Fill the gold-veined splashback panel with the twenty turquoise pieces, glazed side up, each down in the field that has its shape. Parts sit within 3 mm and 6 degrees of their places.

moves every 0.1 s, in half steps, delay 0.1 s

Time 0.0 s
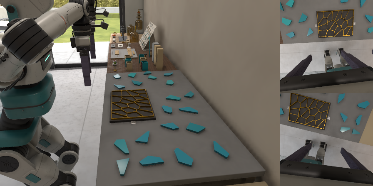C527 R447581437500600500520500402128e436527364 L439576509500600500520500402128e405527574

hold
B500500504
B502500514
B503500527
R501500503 B505500540
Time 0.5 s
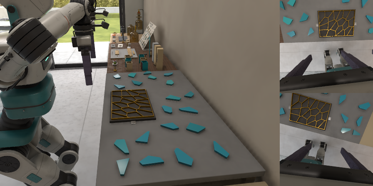C527 R449581441500600500524500403128e440527368 L437576513500600500524500403128e401527576

L499500502 B506500551
B507501560
L499500502 B508501567
B508500571
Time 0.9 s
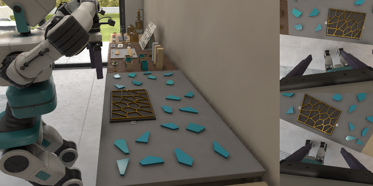C527 R454581459500600500541500409128e459527385 L430576528500600500541500409128e382527583

B508500573
R500500500 B508501572
B508501568
B507500562
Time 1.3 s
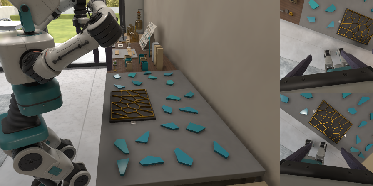C527 R456581482500600500560500420128e477527411 L417576543500600500560500420128e359527587

B506500553
B505500542
B504500530
R501500498 B502500518
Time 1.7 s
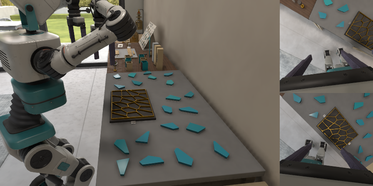C527 R455581496500600500571500429128e486527428 L408576551500600500570500429128e344527586

R502500496 L503500499 B503500504
B511500490
B525500478
L504502502 B540499468
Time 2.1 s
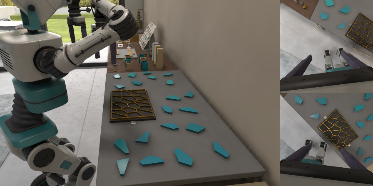C527 R459580497500600500569500428128e489527429 L413576553500600500569500428128e351527590

B551498460
R503502499 L504502500 B556498456
L503500499 B555498456
B551498459
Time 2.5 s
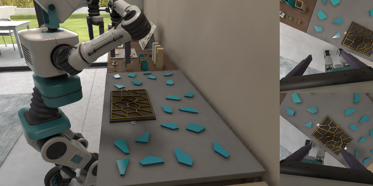C527 R478581500500600500560500420128e497527429 L439576562500600500560500420128e376527603

B543498465
B531499474
B516500486
R496498500 L494498499
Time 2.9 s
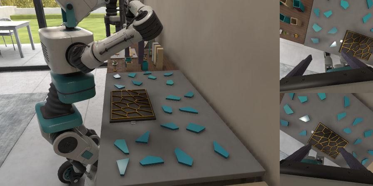C527 R494581501500600500552500415128e507527428 L461576566499600500552500415128e407527615

hold
hold
hold
hold
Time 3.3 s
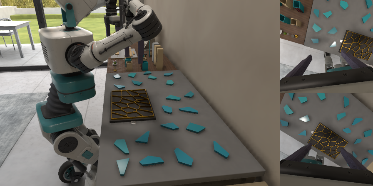C527 R493581501500600500552500415128e507527428 L460576566500600500552500415128e406527615

hold
R506508483500506500460 L493508514500492500500
R516518463500514500460 L486520531500482500500
R526532437500524500460 L477534553500470500500
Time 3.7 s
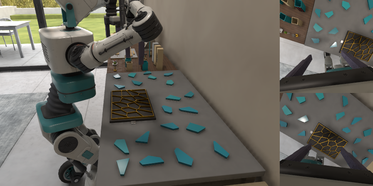C527 R495583497500600500548500412128e507530424 L459578569500600500558500418128e403528617

R535542414500532500500 L470546572500458500500
R542548400500536500500e469564401 L464554585500452500500
R545552395498538499460e460570403 L461558590500448500500
R544552392498540499480e451578410 L460558592502448501500
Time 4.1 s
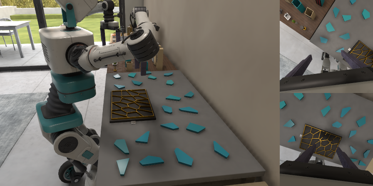C527 R503593476500600501523501403088e500544402 L451590587501600499583499444128e387538625

R544552392497540501500 L462558593502448501500
R545554390497540501500 L462558593502448501500
R546554391496540498500 L460558592502448501500
R546552391496540498500 L463556586502450501500
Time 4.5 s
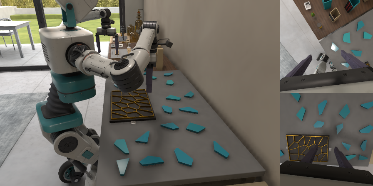C527 R512604455499600501496501400069e490558389 L443601605500600500597500476128e375546628

R546552391498540499500e431564460 L468550580500454500500
R546552391498540499500e435552469 L475538562500466500500
R546552391498540499500e438526473 L483524538502478501500
R547552389496540498500e446508479 L493510519e490500497
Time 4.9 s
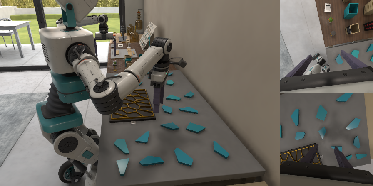C527 R523617428499600501462501408069e471573378 L436611622500600499600500509128e362555628

R548552388496540498500e460508486
R549552390498540499500e469510491
R548552392499540497500e482506495
R546544396497538496500e492502498
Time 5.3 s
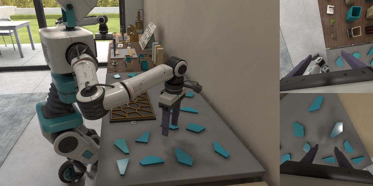C527 R533629404499600501435500424069e464575376 L436612622500600500600500509128e362554627

R542536405496536498500e506496501
R535530428498526499500e508494502
R524528454499516497500e508498502 L500500500
R515516479497508496500
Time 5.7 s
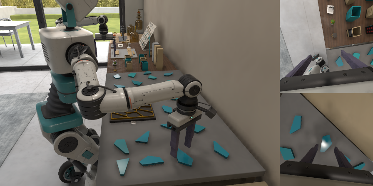C527 R539636387499600501421500439069e465574376 L436612622500600500600500509128e362554627

hold
hold
R500500500500500500500
hold
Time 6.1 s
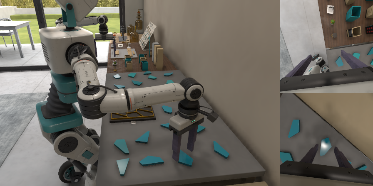C527 R540637387500600500420500440069e465574376 L436612622500600500600500509128e362554627

hold
R502508501
R503518499
R503522499
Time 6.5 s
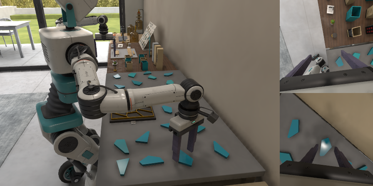C527 R540638387500600500420500440069e466574376 L436612622500600500600500509128e362554627

R502520501
R499514502
R500506500500500500460
R500502500500500500460
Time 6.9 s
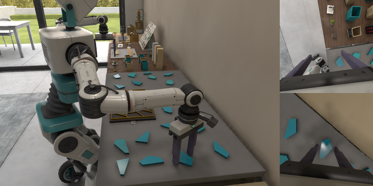C527 R540642387500600500420500439069e466574376 L436612622500600500600500509128e362554627

R500502500500500500460
hold
R500500500500500500460
R500500500500500500490
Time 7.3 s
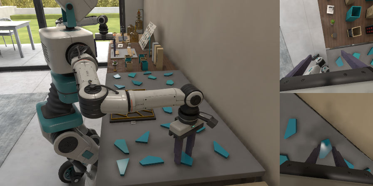C527 R540642387500600500420500439050e466573376 L436612622500600500600500509128e362554627

R500498500500500500490
R500484500500500500490
R499466502
R493450514500496500500
R485442535500492500500e494506499
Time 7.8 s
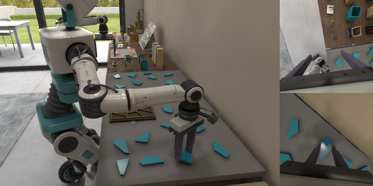C527 R540637387500600500421500439050e466573376 L436612622500600500600500509128e362554627

R474458561500488500500e496510500
R464480583502484501500e492506498
R458494595502480501500e492504498
R454498603502480501500e502500501
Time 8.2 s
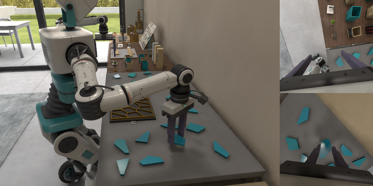C527 R532630405501600499429500429050e464575376 L436612622500600500600500509128e362554627

R454500604502480501500e510496503
R454500604502478501500e520494506
R454500607502478501500e531488509
R453500606502478501500e542482515
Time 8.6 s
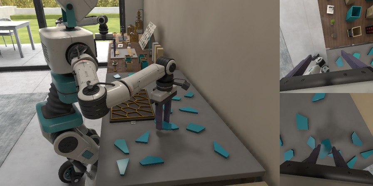C527 R522630428501600499441500419050e468573377 L436612622500600500600500509128e362554627

R453500606502478501500e553476520
R454502604502480501500
R455500601504480502500
R460502592504482502500 L500500500
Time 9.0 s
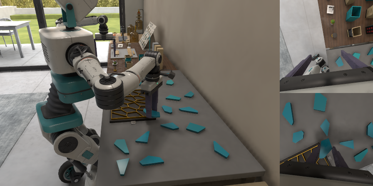C527 R512630450501600499455500411050e481567382 L436612622500600500600500509128e362554627

R471512570502486501500
R481522546501490503500
R490520524
R498514508
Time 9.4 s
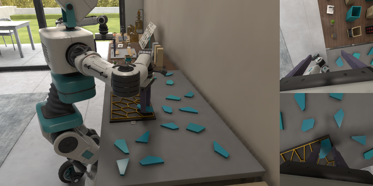C527 R507633461500600499462499408050e490563388 L436612622500600500600500509128e362554627

hold
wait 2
R501502498
R501506498
R500516500
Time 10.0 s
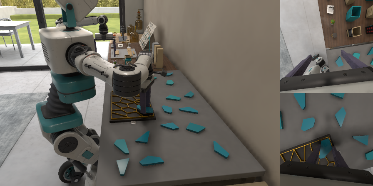C527 R507634461500600500462500408050e490563388 L436612622500600500600500509128e362554627

R500522500
R500518500501500498500
R500512500501500498510
R500504500500500500508
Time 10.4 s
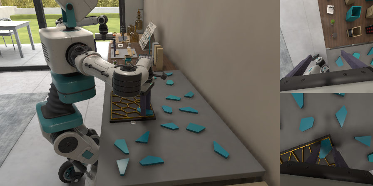C527 R507638461500600500462500408050e490564388 L436612622500600500600500509128e362554627

hold
R502500501
hold
hold
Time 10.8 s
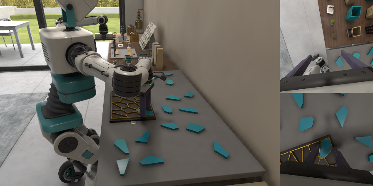C527 R507639461500600500462500408058e490564388 L436612622500600500600500509128e362554627

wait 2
R498486499
R501472498
R515466488500504500500
R532468472500510500497
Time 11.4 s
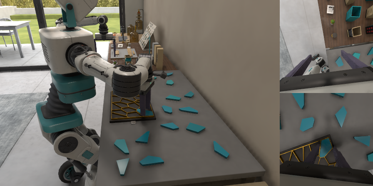C527 R507636461500600500462500408058e490564388 L436612622500600500600500509128e362554627

R555480449500518500500
R577494432500526500500
R590502420500530500500
R597502415498532499500
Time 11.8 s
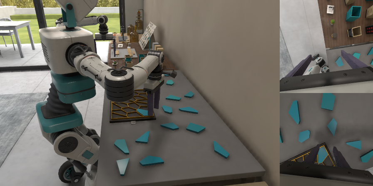C527 R519631451500600501450500413058e484565384 L436612622500600500600500509128e362554627

R598500413498532499500
R598500413498532499500
R600500414496534498500
R600500414497534496500
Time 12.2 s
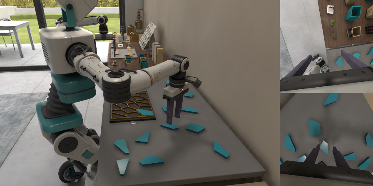C527 R541631432499600501430500428055e483565384 L436612622500600500600500509128e362554627

R600502414499532497500
R600502414499532497500e547480535 Le501500498
R595508420496530498500e551476546
R586514427497526496500e559482552
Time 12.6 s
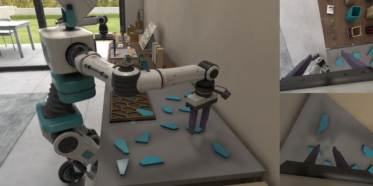C527 R565632410499600501413500451055e494561392 L436612622500600500600500509128e362554628

R567524444497520496500e551492550
R546528463497514496500
R526520480497508496500
R510508494
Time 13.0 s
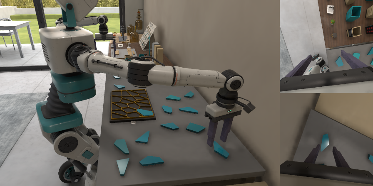C527 R577637399500600501407500463055e503561401 L436612622500600500600500509128e362554628

R504500502498500499500
hold
hold
R500510500
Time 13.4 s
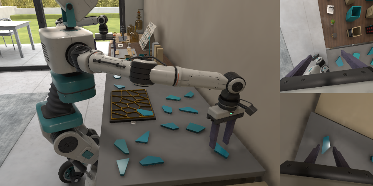C527 R578637399500600500407500464055e503561402 L436612622500600500600500509128e362554628

R500518500
R500522500
R500520500
R500514500
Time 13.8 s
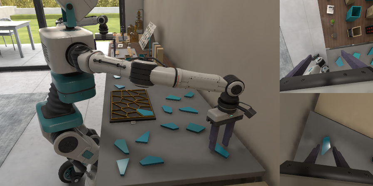C527 R578641399500600500407500464055e503562402 L436612622500600500600500509128e362554628

R500508500500500500460
R500502500500500500460
R500500500500500500460
hold
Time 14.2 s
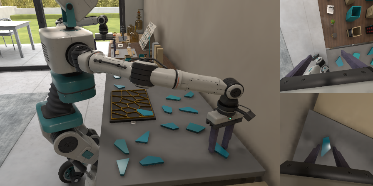C527 R578642399500600500407500464055e504562402 L436612622500600500600500509128e362554628

R500500500500500500460
R500500500500500500490
R500498500500500500490
R500484500500500500490
R498468504
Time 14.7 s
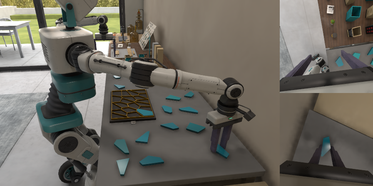C527 R578642399500600500407500464036e503562402 L436612622500600500600500509128e362554628

R488450514500496500500
R474442529500490500500
R453458552500484500500
R436480573501480503500
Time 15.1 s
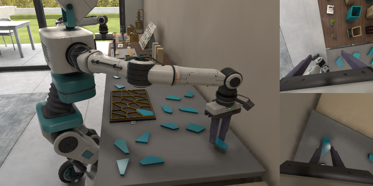C527 R574631404501600500409501459036e497560395 L436612622500600500600500509128e362554628

R426494584501476503500
R421500590501474503500
R417502592502474501500
R417502592501474503500
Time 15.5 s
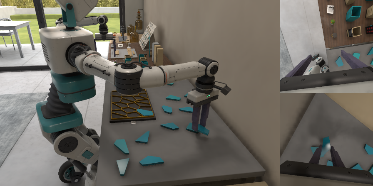C527 R557630423501600499418500443036e489563388 L436612622500600500600500509128e362554628

R417502592503474504500
R419502593503474504500
R419502593501474503500
R418500595501472503500
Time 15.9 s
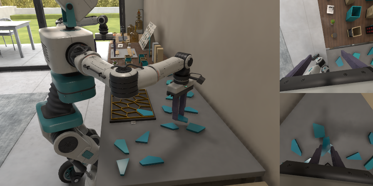C527 R542630440501600500429500429036e488563387 L436612622500600500600500509128e362554628

R418502595501472503500
R416502594501474503500e536478532 Le498500499
R416502594501474503500e543470540
R420500592502474501500e548468551
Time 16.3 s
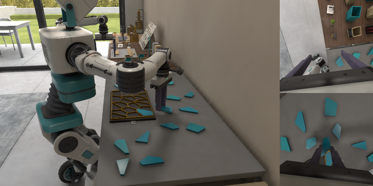C527 R522630463501600499447500415036e497559395 L436612622500600500600500509128e362554628

R422502588503476504500e550468564
R428506580503478504500
R446516562501482503500
R463526542501488503500
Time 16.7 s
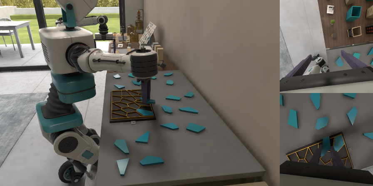C527 R507630480501600500461500408036e505554405 L436612622500600500600500509128e362554628

R483524520
R495516504502498501500
hold
R500502500
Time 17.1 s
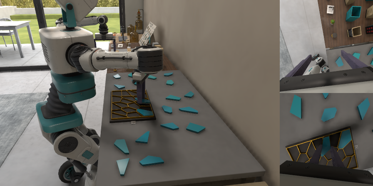C527 R502635485500600500467500406036e509553411 L436612622500600500600500509128e362554628

hold
hold
R500502500
R502506501
R502512501
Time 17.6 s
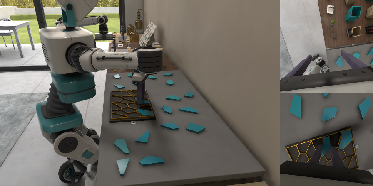C527 R502636485500600500467500406036e509554412 L436612622500600500600500509128e362554628

R500516500
R500514500
R500510500500500500510
R500504500500500500508
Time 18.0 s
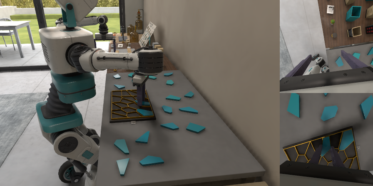C527 R502639485500600500467500406036e510555412 L436612622500600500600500509128e362554628

hold
hold
hold
hold
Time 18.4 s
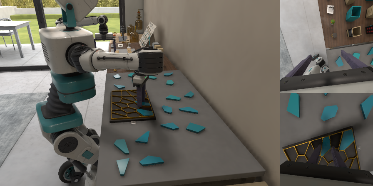C527 R502639485500600500467500406044e510555412 L436612622500600500600500509128e362554628

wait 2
R500488500
R503474499
R519466498
R542466492500500500519
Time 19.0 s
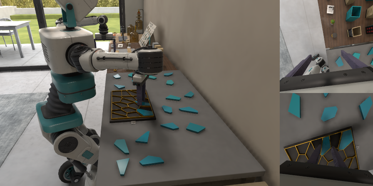C527 R503636485500600500467500406044e509554411 L436612622500600500600500509128e362554628

R576480487
R605494484
R620502480e501496503
R628500478
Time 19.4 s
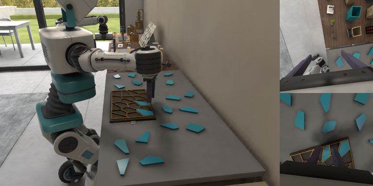C527 R522631482499600501467500406050e508554409 L436612622500600500600500509128e362554628

R632498480
R632504480499498497500
R624510480
R615518482
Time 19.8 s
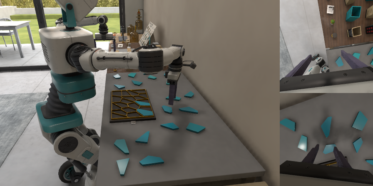C527 R550632477499600500468500405063e511554416 L436612622500600500600500509128e362554628

R588526486
R556528492
R529518497
hold
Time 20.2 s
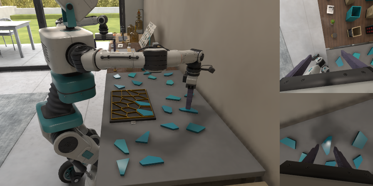C527 R566636474499600500468500405063e514556422 L436612622500600500600500509128e362554628

hold
hold
R499510502
R499520502
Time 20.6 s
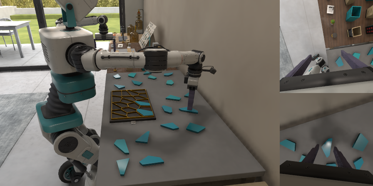C527 R567637474500600500468500405063e515557422 L436612622500600500600500509128e362554628

R499522502
R500518500
R500514500
R500508500500500500460
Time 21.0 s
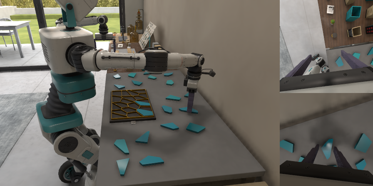C527 R567642475500600500468500405063e515559423 L436612622500600500600500509128e362554628

R500504500500500500460
R500500500500500500460
R500500500500500500460
R500500500500500500490
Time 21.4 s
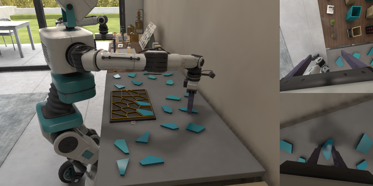C527 R567642475500600500468500405044e515559423 L436612622500600500600500509128e362554628

R500500500500500500490
R500496500500500500490
R500484500
R497468501
R483450507e496476494
